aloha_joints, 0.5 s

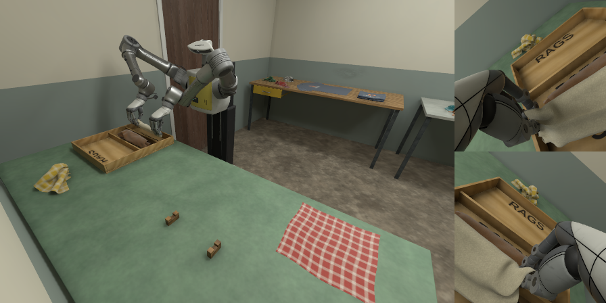R joints 120 54 -116 118 -117 52 -80, 576 -116 916, 7 0 -100, 100 4 7, 0, tips 17 41 134, 27 56 136, 5 56 136, -11 51 132. L joints 114 55 -121 136 44 -61 121, 574 92 917, 6 -1 -100, -100 2 -6, 0, tips 18 -47 133, 29 -60 136, 6 -55 135, -12 -52 132. Torso joints 604. Base. Camera 1196 1040 1410, -70 -51 -50, -60 80 3
[1.994, 0.953, -2.105, 2.367, 0.762, -1.061, 2.110, 0.00, 0.018, -0.047, 0.133, 0.029, -0.060, 0.136, 0.006, -0.055, 0.135, -0.012, -0.052, 0.132, 2.096, 0.938, -2.033, 2.060, -2.041, 0.905, -1.404, 0.00, 0.017, 0.041, 0.134, 0.027, 0.056, 0.136, 0.005, 0.056, 0.136, -0.011, 0.051, 0.132, 0.604, 0.000, 0.000, 0.000]

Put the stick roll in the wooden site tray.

[1.994, 0.954, -2.105, 2.368, 0.761, -1.061, 2.109, 0.00, 0.021, -0.072, 0.120, 0.021, -0.042, 0.128, 0.006, -0.047, 0.131, -0.012, -0.051, 0.132, 2.097, 0.938, -2.033, 2.060, -2.040, 0.904, -1.404, 0.01, 0.021, 0.072, 0.120, 0.020, 0.036, 0.127, 0.006, 0.046, 0.130, -0.011, 0.051, 0.132, 0.604, 0.000, -0.010, 0.000]
